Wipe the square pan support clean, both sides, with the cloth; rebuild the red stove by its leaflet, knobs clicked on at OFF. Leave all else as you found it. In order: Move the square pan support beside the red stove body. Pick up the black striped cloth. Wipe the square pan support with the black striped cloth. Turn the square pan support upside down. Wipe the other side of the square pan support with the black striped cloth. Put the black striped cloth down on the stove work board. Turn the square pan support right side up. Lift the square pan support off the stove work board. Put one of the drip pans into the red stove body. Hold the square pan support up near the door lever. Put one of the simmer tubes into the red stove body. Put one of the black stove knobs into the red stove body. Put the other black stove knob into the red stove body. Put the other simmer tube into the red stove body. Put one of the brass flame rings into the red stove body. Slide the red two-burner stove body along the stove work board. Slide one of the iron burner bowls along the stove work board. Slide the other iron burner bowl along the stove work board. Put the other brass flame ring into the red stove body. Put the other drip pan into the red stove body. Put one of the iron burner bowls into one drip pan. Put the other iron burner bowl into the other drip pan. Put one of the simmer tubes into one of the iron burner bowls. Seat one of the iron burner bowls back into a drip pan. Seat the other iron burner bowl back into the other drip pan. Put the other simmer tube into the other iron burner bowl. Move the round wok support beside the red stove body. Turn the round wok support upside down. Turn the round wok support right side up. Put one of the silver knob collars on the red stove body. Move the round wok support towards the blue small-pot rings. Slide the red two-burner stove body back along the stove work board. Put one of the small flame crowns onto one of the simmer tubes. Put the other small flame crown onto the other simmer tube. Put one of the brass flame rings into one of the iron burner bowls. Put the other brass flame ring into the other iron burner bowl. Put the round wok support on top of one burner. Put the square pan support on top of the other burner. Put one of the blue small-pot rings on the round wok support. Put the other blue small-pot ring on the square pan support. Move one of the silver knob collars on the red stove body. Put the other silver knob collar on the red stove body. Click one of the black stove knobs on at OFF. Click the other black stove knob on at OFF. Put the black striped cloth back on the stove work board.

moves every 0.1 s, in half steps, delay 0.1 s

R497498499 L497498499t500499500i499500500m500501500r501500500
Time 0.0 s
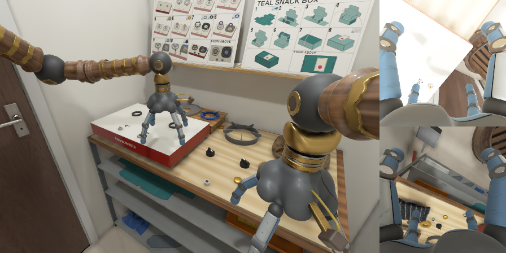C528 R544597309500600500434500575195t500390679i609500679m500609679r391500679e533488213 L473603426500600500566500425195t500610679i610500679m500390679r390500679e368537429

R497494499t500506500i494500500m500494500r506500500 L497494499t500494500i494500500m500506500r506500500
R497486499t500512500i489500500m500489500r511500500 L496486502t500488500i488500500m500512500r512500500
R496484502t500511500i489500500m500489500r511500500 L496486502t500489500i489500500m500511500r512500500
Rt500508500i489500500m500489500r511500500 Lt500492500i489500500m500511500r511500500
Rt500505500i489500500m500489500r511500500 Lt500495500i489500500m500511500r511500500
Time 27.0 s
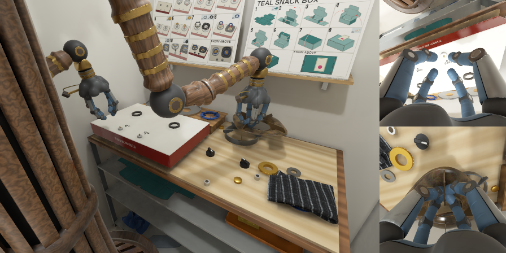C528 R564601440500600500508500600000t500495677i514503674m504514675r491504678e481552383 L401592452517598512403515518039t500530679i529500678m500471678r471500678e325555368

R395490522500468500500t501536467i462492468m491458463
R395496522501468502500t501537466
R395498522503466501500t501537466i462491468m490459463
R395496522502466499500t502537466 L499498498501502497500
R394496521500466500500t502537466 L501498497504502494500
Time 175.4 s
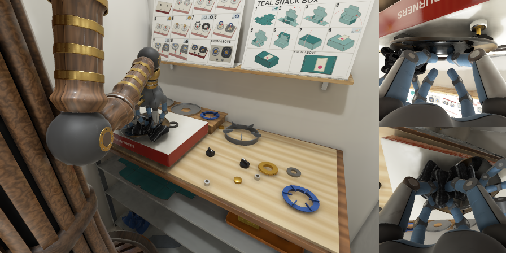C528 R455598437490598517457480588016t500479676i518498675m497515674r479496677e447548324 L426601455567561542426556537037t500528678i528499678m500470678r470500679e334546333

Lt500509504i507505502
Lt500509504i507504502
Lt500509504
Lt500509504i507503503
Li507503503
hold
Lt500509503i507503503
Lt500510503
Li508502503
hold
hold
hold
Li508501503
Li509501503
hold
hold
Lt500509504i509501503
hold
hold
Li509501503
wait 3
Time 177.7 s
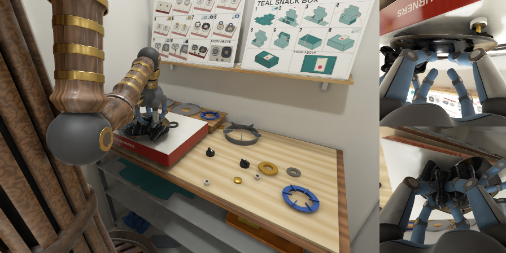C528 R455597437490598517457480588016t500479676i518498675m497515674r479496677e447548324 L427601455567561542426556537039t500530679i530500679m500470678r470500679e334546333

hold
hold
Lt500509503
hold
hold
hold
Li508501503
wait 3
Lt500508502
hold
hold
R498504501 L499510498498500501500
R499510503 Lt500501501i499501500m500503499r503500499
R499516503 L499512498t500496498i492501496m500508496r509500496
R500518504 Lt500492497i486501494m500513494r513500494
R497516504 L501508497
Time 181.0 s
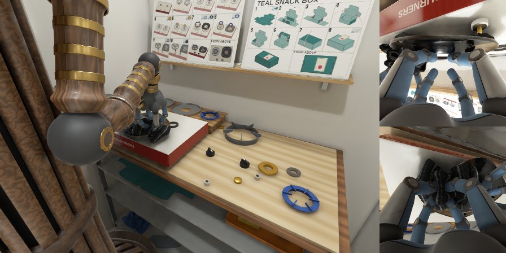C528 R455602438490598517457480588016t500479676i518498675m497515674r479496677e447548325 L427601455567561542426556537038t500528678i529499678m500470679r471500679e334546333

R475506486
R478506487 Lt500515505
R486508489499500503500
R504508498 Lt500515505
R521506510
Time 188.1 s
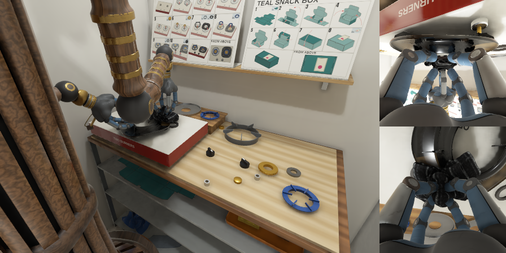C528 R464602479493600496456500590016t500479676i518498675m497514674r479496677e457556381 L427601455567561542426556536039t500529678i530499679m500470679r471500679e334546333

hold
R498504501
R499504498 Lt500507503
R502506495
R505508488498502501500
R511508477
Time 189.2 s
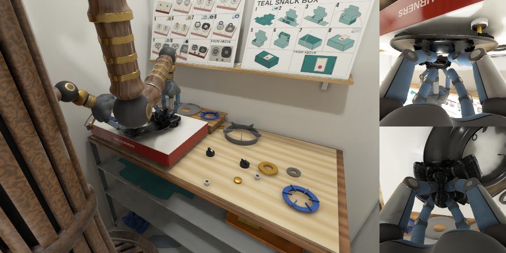C528 R469603471492600496456500590016t500479676i518498675m497515674r479496677e457556375 L427601455567561542426556536039t500529679i530500679m500470679r471500679e334546333

R496508518
R486508534
R478508545 Li507511502
R472508546
R469508545m503459464
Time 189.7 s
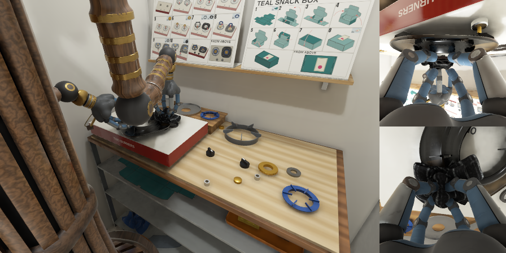C528 R467604477492600496456501590016t500479676i518498675m497514673r479495677e457556380 L427601455567561542426556536039t500529679i530500679m500470679r471500679e334546333

R468506543
R467508537
R470508529
R480506510
R491508491
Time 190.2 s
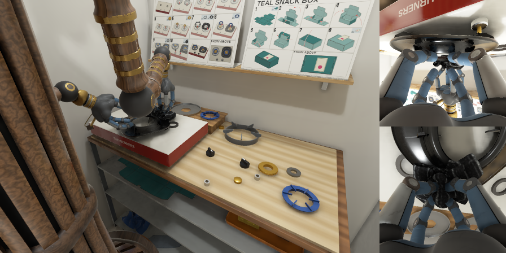C528 R460604488492600495456501590016t500479676i518498675m497514673r479495677e457554390 L427601455567561542426556536039t500529679i530500679m500470679r471500679e334546333

R503508471500500500500
R514508457
R523510448
R527510443
R529510442
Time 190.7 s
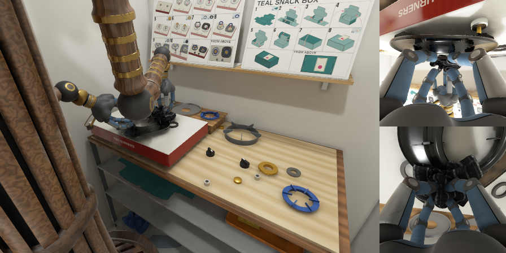C528 R462604482492600496456500590016t500479676i518498675m497515674r479496677e457555384 L427601455567561542426556536039t500529678i530500679m500470679r471500679e334546333

R528510445
R524510454
R518508466
R511510486
R503510505
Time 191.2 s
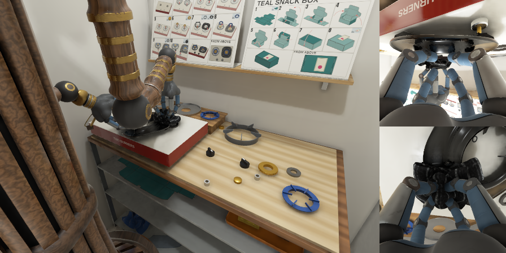C528 R468604471492600496456500590016t500479676i518498675m497515674r479496677e457557374 L427601455567561542426556536039t500529679i530500679m500470679r471500679e334546333

R493508526 Li508510502
R483508542
R474508547
R470508547
R466508544 Li508510503
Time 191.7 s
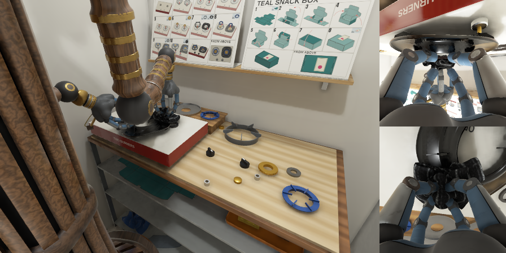C528 R466604478492600495456501590016t500479676i518498675m497514673r479495677e457556381 L427601455567561542426556536039t500529679i529500679m500470679r471500679e334546333

R467508541
R472508532
R478508518
R488506504
R499508489
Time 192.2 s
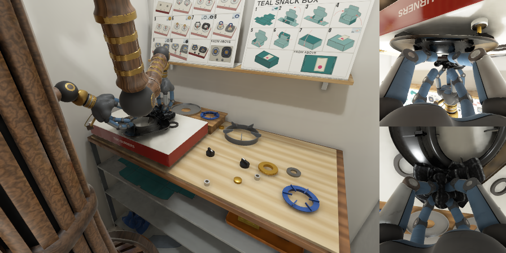C528 R459604488492600495456501590016t500479676i518498675m497514673r479495677e457554390 L427601455567561542426556536039t500529679i529500679m500470679r471500679e334546333

R503508485
R505510484
R504510487
hold
hold
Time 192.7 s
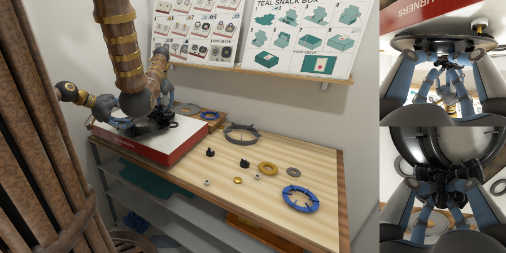C528 R459604487492600496456500590016t500479676i518498675m497515674r479496677e457555388 L427601455567561542426556536039t500529679i530500679m500470679r471500679e334546333

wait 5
R498508492 Li509509503
R497504495
R493500499
R483490506
R474482515499500498500
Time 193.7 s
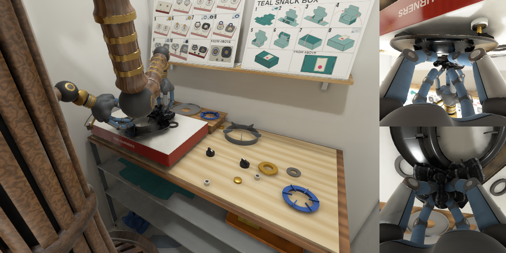C528 R459604487492600496456500590016t500479676i518498675m497515674r479496677e457555388 L427601455567561542426556536039t500529679i530500679m500470679r471500679e334546333

R463480519497500495500
R452482520496502493500
R443486520497502490500
R437494517496500488500
R435500509496500488500
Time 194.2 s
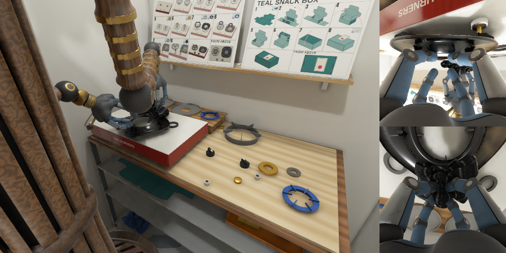C528 R449599492497600494456504590016t500479676i518498675m497514673r479496677e455553395 L427601455567562542426556536039t500529679i530500679m500470679r471500679e334546333

R435502500497500490500
R443506489498500492500
R449510483
R458514483
R469514484
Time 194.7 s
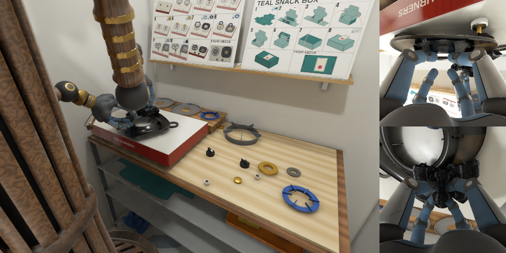C528 R433600492505600493456509589016t500479677i518498675m497514673r479495677e451552398 L427601455567561542426556536039t500529679i530500679m500470679r471500679e334546333

R480512488
R489510492 Lt500508503
hold
hold
hold
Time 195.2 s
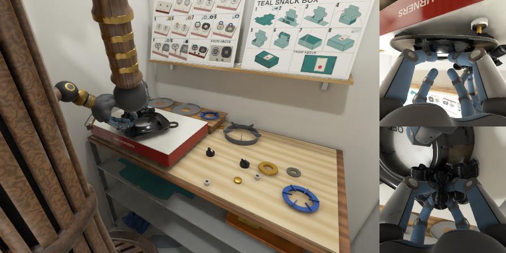C528 R428602490505600493456509589016t500479676i518498675m496514673r479496677e450553396 L427601455567561542426556536039t500529679i530500679m500470679r471500679e334546333

hold
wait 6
R497506495
R494508492
R487510488
R477510482
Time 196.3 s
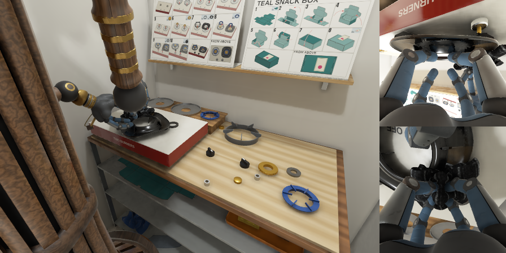C528 R427603489505600493456509589016t500479676i518498675m496514673r479496677e450553396 L427601455567561542426556536039t500529678i530500679m500470679r471500679e334546333

R471510479
R472508481
R482508491
R499508503
R518508513 Li510508503
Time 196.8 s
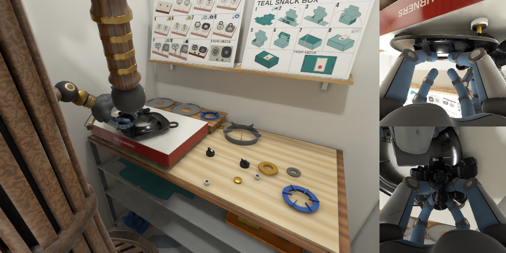C528 R421603486505600493456509589016t500479676i518498675m496514673r479496677e449553395 L427601455567561542426556536039t500529679i530500679m500470679r471500679e334546333

R535508525
R547506530
R552508527
R548508520
R539506511
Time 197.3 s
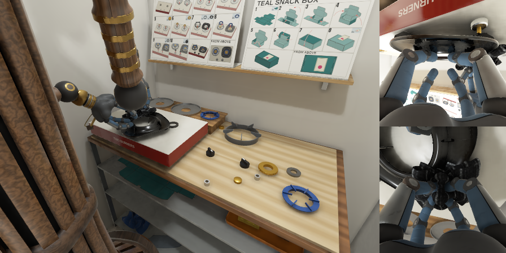C528 R430604493504600492456509589016t500479676i518498675m497514673r479496677e451552398 L427601455567561542426556536039t500529678i530500679m500470679r471500679e334546333

R523506502
R504508491
R486508480 Lt500509503
R469508471
R458508465
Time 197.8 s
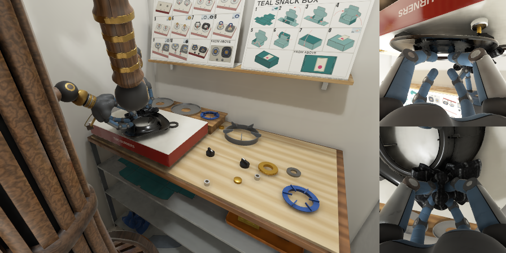C528 R431603492505600493456508590016t500479676i518498675m496514673r479496677e451552398 L427601455567561542426556536039t500529678i530500679m500470679r471500679e334546333

R455508465
R459510469
R471510479
R486508489
R505508504 Li510508504
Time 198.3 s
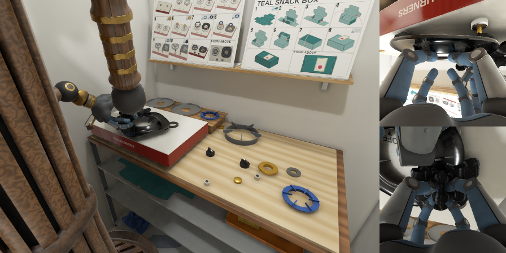C528 R421603486505600493456508589016t500479676i518498675m496514673r479496677e450553394 L427601455567561542426556536039t500529678i530500679m500470679r471500679e334546333

R523510515
R540508525
R548508527 Lt500508503
R551508525
R546508519
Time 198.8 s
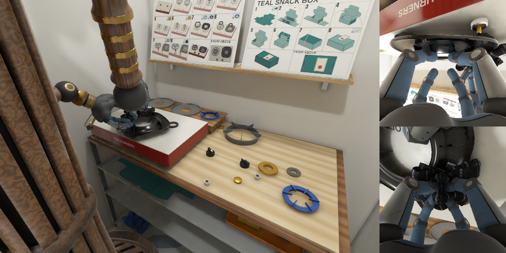C528 R428604491504600492456509589016t500479676i518498675m497514673r479496677e450552397 L427601455567561542426556537039t500529678i529500679m500470679r471500679e334546333

R531508513
R511508503
R492508493 Li511508503
R473508482
R460508475
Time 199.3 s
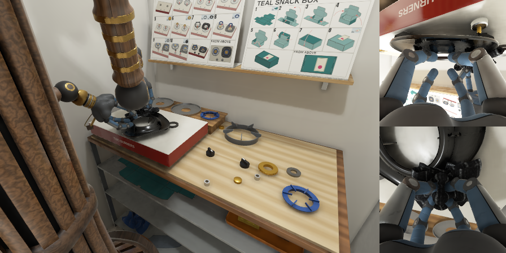C528 R432604493505600493456509590016t500479676i518498675m496514673r479496677e451552399 L427601455567561542426556536039t500529678i529500679m500470679r471500679e334546333

R453508470
R454510467
R463508472
R478508480
R498510492
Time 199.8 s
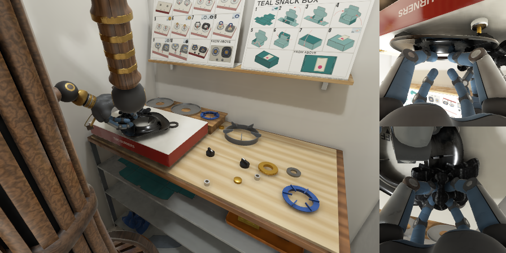C528 R421604487505600493456508589016t500479676i518498675m496514673r479496677e450553395 L427601455567561542426556536039t500529678i530500679m500470679r471500679e334546333

R520508503 Lt500508504
R536508513
R548510523
R549508525
R547508521
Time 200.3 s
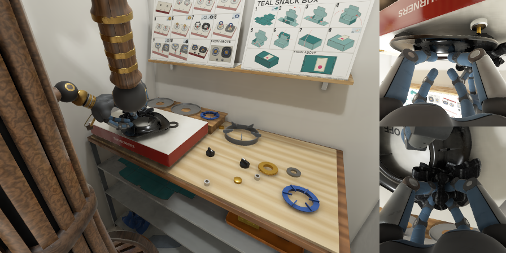C528 R427604490504600493456509589016t500479676i518498675m496514673r479496677e450553396 L426601455567561542426556536039t500529679i530500679m500470679r471500679e334546333

R539510516 Li511508504
R528508510499502498500
R518508504
Lt500508503
R506508499
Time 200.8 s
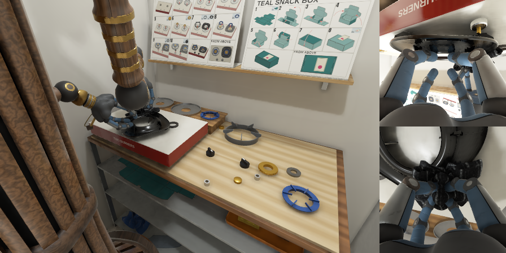C528 R433604493504600492457509590016t500479676i518498675m497514673r479496677e452552399 L426601455567561542426556536039t500529679i530500679m500470679r471500679e334546333

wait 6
Lt500509502
hold
hold
Lt500508503
hold
R506506499 Lt500507503i511507504
R506500499502500499500
R505490497505500502500
R507476496509500504500
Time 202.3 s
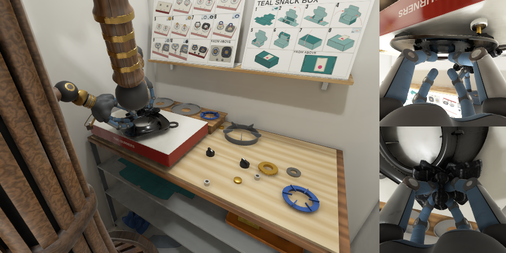C528 R434603493504600494456508590016t500479676i518498675m497514673r479496677e452552398 L426601455567561542426556537039t500530678i530500679m500470679r471500679e334546333

R512464494512500505500
R525458487513500504500 Lt500507504
R541458479514498506500
R563466470514498506500
R581476461515498503500 L501512497t500507503
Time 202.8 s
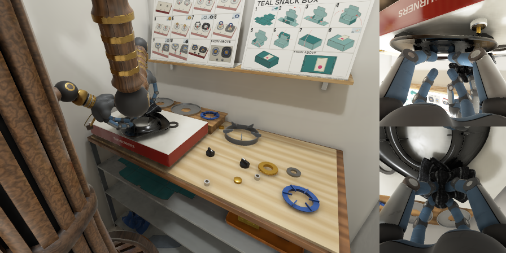C528 R441593490498600506455494589016t500479676i518498675m496515674r479496677e454554390 L426601455567561542426556536039t500529679i530500679m500470679r471500679e334546333

R593482457514498502500m504458463 L501508497
R597484453513496503500 L498500496
R598486454513496503500 L495488496i510507503
R597488453512498501500t500532476 L490478494i509505502
R596492451508502498500 L481470489t500499499i506502501
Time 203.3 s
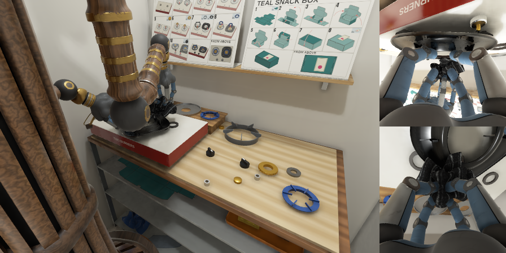C528 R466589479494598519452481586016t500480676i518499675m496515674r478496677e456557371 L426599455567562542425556536045t500535681i536506681m500470679r471500679e334546332

R594498452505502497500m504457462 L470470486499500503500t500499498i500496499m500496500r496500500
R595502454503504496500 L460476482497498504500t500504498i501494497m500491500r491500500
R595506454498506496500 L450484481496498505500t500510499i506495497m500486500r486500500
R597506453497506495500 L442492478496498506500t500515499i512497498m500483500r483500500e494482467
R595508454496504493500 L438496476496498506500t500516500i516499500m500482500r482500500e493478465
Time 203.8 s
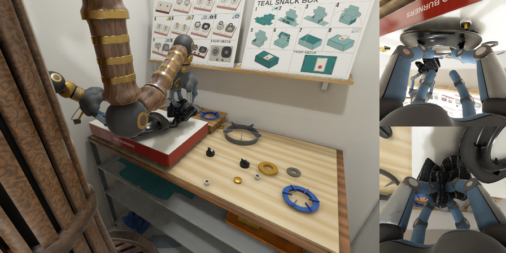C528 R493589466496598521455479587016t500480676i518499675m496515674r478496677e456557363 L416593451564565541423554534062t500541679i542501679m500460679r460500679e331543326

R595508454496506493500 L437494474496498506500t500517500i517499500m500481500r481500500e490478467
R595506454496506493500 L435494475495498507500t500517500i518500500m500481500r481500500e488478468
R595504454498506492500 L434496473495498507500t500517500i518500500m500482500r482500500e487478471
R595504454499506494500 L435496475495498507500t500517500i518500500m500482500r482500500e487478471
R595506454497506495500 L435496475495496507500t500517500i518500500m500482500r482500500e487480471
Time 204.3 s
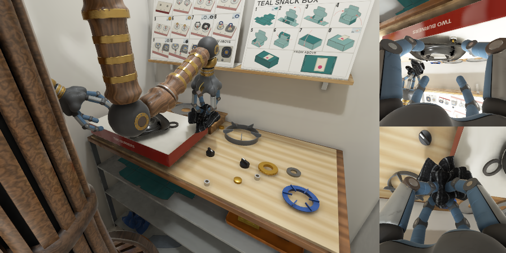C528 R520591454502598519457484589016t500479676i518499675m496515674r479496677e458557363 L398592444559570539419551531117t500569679i568500679m500432679r432500679e329536317

R595506454496506493500 L437496474496496506500t500517500i518500500m500482500r481500500e489478474
R595506454496508493500 L438496476496498506500t500517500i518500500m500482500r482500500e488478472
R595506454496508493500 L438496476496498506500t500518500i518500500m500482500r482500500e488478477
R596506455496506493500 L446496478496498505500t500518499i518500499m500482499r482500499e490482480
R597508457496506493500 L455498483496498505500t500515499i518500498m500482498r482500498
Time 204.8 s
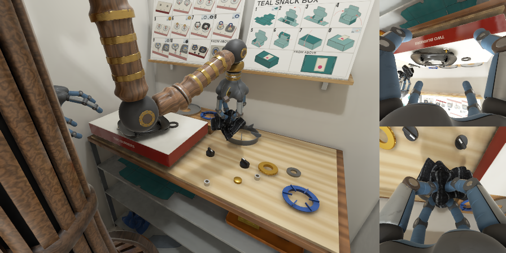C528 R546593441506599516461487591016t500479676i518498675m497515674r479497677e462556370 L381591437554575538416547526175t500598679i597500680m500403679r403500680e325530309

R596510460496506493500 L469498489t500515496i518500495m500482495r483500495
R596514464496506493500 L482500491t500516493i517500492m500483492r483500492
R599518470495504491500 L489500497t500518489i517500489m500483489r482500489
R601520473 Lt500519486i519500488m500481488r481500488
R600522476496502493500 Lt500515487i517500490m500483490r483500490
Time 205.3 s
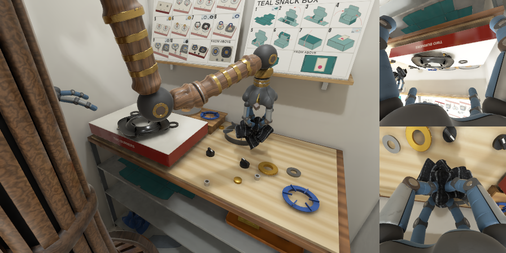C528 R574598431509599513463491592016t500479676i518498675m497515674r479497677e472554382 L375590435552577537415546525195t500625670i624500670m500376670r376500670e323528307

R600524476496502493500
R601524478495502491500
R599522479495504491500 Lm500498499
R598522477495504491500
R596524478496502493500
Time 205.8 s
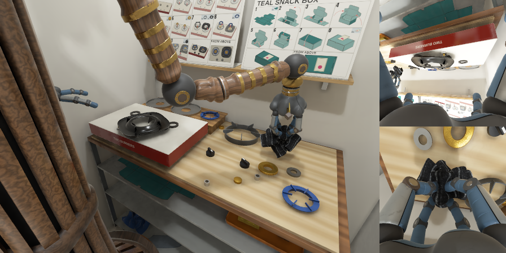C528 R601605425512599510463495593016t500479676i518498675m497515674r479496677e490548394 L375590435552577537415546525195t500637659i638500662m500362662r362500662e323528307

R587528480495502494500
R575534484
R560542490
R546546492497502495500
R536550495
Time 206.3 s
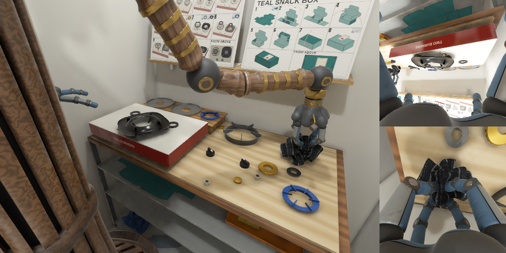C528 R622616420513599508463498593016t500479676i518498675m497515674r479496677e509537399 L376590435552577537415546525195t500637659i638500662m500362661r362500662e323528307

R530550498497502495500m503458463
R526544498
R520536499498502496500
R513526498
R506514499
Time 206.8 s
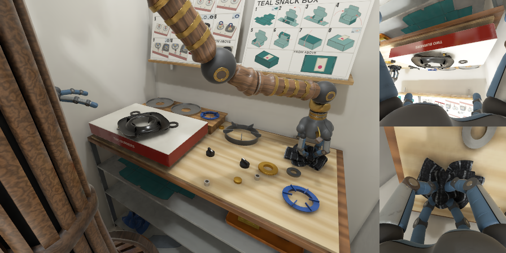C528 R630628419514599506464500593016t500479676i518498675m497515674r479496677e520530399 L375590435552577537415546525195t500637659i638500662m500362661r362500662e323528307

R500506500
hold
hold
hold
hold
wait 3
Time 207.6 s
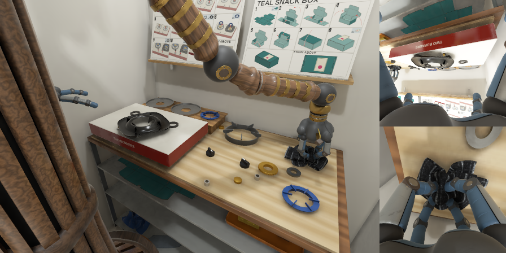C528 R631629419515599506464500593016t500479676i518498675m497515674r479496677e522529398 L375590435552577537415546525195t500637659i638500662m500362661r362500662e323528307

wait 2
R499498498500500500500
hold
R497498499
hold
Ri457502464m503458464
Rt500517487i473502479m503475480r532504475
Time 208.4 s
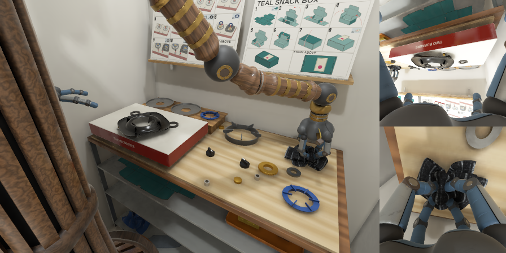C528 R631629419514599506463500593016t500479676i518498675m497515674r479496677e523528398 L375590435552577537415546525195t500637659i638500662m500362661r362500662e323528307

Rt500481501i515502501m503517502r490504498
Rt500455504i550502505m503554506r453504502
Rt500448503i557502504m503560505r446504501
Rt500460500i554501500m502556500r452502500
Rt500485499i540501496m501523498r480500499
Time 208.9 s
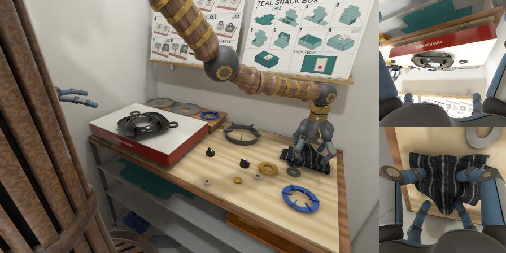C528 R631629419515599506464500593115t500431680i561500679m500565680r434500679e523529398 L375590435552577537415546525195t500637659i638500662m500362661r362500662e323528307

Rt500499500i529501496m500503500r496500500
Rr503500500
Ri510500500m500495501
Ri504500501r502500500
Ri499500503
Ri496500503
